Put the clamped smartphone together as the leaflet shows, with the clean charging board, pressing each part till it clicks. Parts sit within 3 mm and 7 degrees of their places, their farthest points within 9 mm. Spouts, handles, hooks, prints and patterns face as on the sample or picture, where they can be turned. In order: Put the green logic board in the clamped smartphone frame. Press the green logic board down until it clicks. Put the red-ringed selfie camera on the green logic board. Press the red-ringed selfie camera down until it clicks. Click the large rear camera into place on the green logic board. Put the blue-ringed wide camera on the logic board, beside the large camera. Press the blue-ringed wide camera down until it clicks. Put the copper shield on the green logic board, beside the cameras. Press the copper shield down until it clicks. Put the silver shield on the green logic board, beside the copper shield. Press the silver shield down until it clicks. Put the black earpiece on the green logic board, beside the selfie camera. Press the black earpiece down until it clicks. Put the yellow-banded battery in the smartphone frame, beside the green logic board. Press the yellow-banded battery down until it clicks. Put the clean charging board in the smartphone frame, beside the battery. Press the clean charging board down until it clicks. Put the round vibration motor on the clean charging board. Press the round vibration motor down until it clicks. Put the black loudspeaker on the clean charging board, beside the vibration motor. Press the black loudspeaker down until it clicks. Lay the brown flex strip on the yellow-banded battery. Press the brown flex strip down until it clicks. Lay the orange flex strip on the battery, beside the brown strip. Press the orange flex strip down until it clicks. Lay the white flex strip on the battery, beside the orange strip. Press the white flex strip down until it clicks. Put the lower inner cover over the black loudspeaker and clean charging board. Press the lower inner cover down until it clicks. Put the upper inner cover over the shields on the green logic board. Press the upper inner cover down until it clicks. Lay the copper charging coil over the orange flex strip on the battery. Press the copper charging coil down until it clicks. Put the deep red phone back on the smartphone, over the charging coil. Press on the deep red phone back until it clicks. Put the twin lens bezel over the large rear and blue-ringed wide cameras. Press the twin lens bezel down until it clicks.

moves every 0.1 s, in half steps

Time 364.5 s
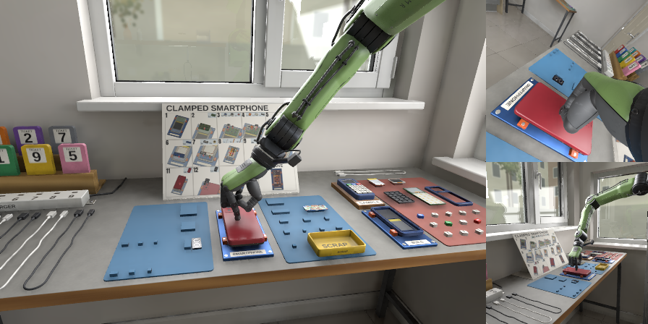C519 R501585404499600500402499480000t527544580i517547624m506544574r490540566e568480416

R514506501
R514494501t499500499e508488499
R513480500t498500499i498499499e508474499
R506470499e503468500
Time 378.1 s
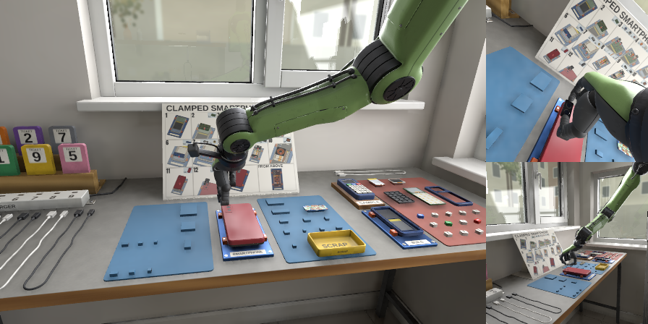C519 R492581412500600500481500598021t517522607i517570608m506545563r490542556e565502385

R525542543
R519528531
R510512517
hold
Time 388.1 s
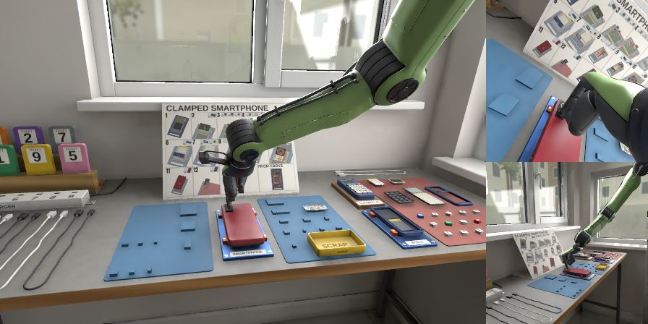C519 R496584417499600501487499599000t521544581i518545623m506544574r490540566e565503386

Ri500502500
Ri499503501
hold
R502520497i500500501
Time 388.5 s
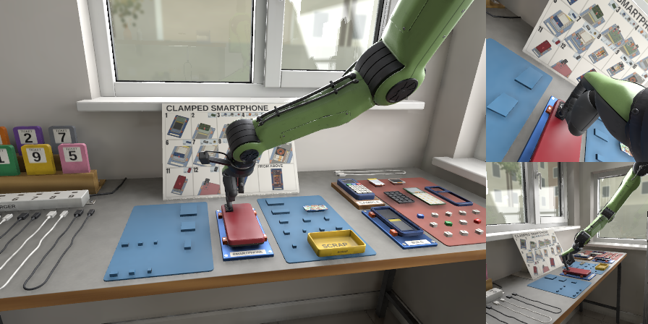C519 R496585417499600501487499599000t521544581i518544622m506544574r490540566e565503386

R502512497i499503501
R503496500i500499500e501486496
R502474501i500497499e500466497
R502450501i500498499e500452500
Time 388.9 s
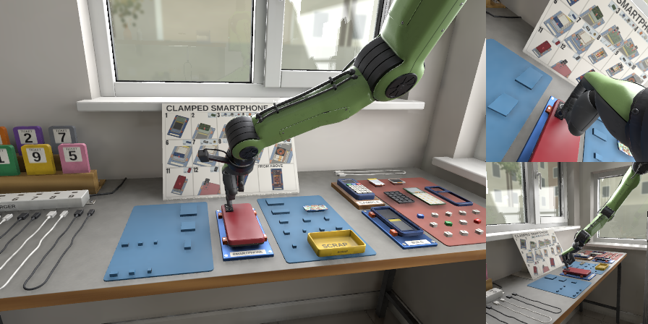C519 R496582417500600500487500599000t521544581i518544623m506544574r490540566e565500385

R501446498i500502501e502452501
R503450500i499504502e500454500
R502456501i499504502e500456500
R500462503e498458499
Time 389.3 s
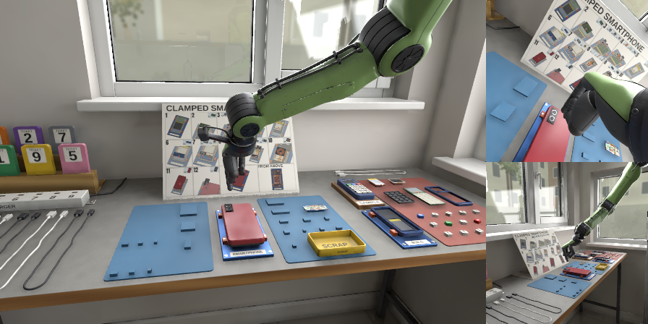C519 R496572417500600501487499599000t521544581i517547624m506544574r490540566e566489385

R500476500e495468494
hold
hold
hold
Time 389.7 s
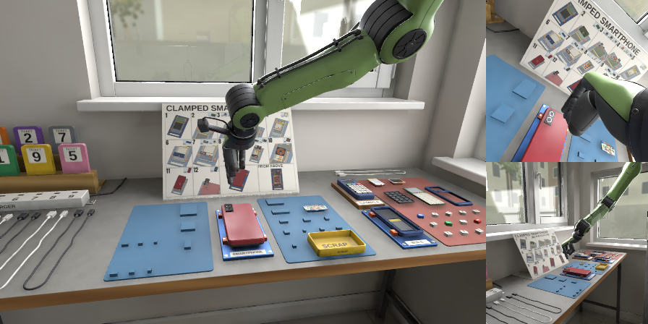C519 R496568417500600500487500599000t521544581i517548625m506544574r490540566e565485385

hold
hold
R500498500i500501500
R500498500t500500513i499513503m500500508r500499502
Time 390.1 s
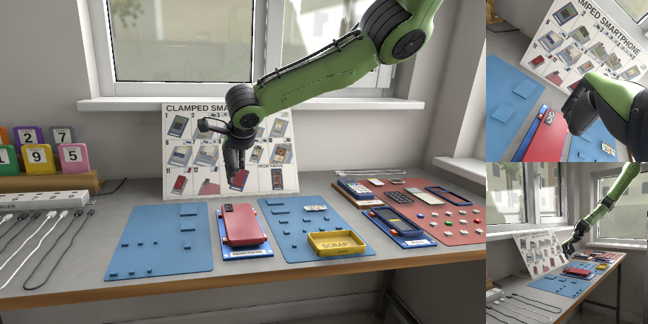C519 R496568417500600500487500599000t521544581i517548625m506544574r490540566e565485385

Rt498486534i500534504m499508528r500500520
Rt495459541i503546501m498535545r498522547
Rt495447527i504542496m498557539r498549551
Ri502525495m499545521r498560532
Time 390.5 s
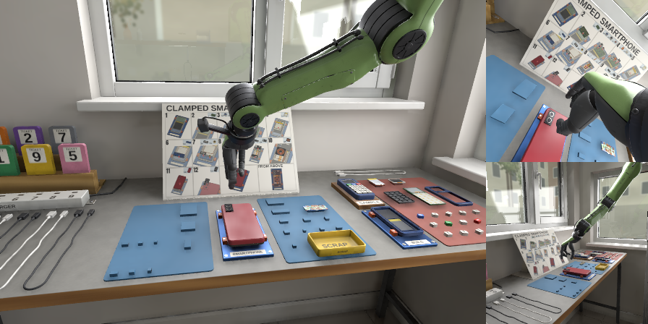C519 R496568417500600500487500599042t517519622i518588628m505564615r489549604e565485385

Rt499480498i502511497m500527503r500539509
Rm500513499r500521498
Rt500497499r500510498
Rm500504500r500507498
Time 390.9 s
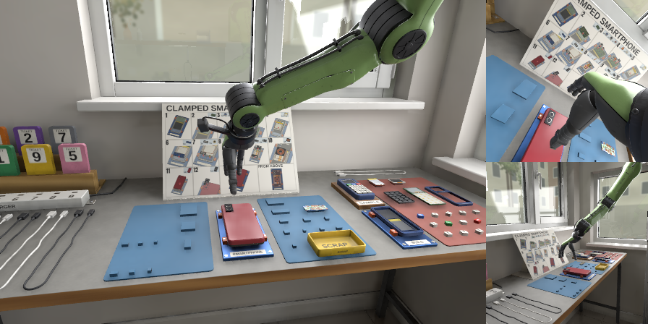C519 R496568417500600500487500599096t515489623i521606624m504604625r488602623e565485385

hold
hold
hold
hold
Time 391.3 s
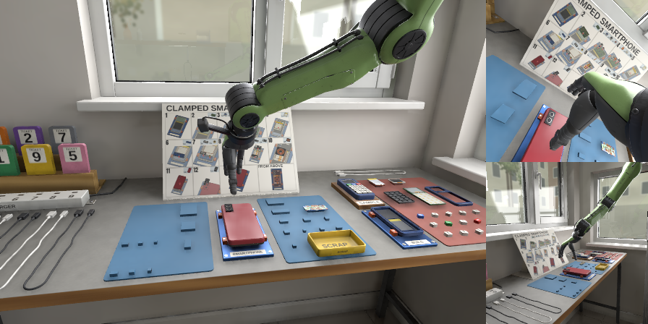C519 R496568417500600500487500599096t515488623i521606624m504607625r488607621e565485385

hold
hold
hold
hold
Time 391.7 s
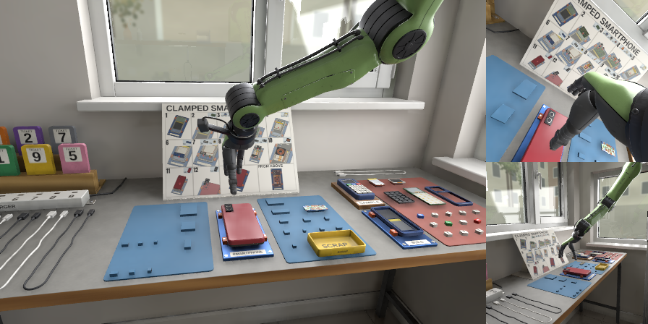C519 R496568417500600500487500599096t515488623i521606624m504607625r488607621e565485385

done
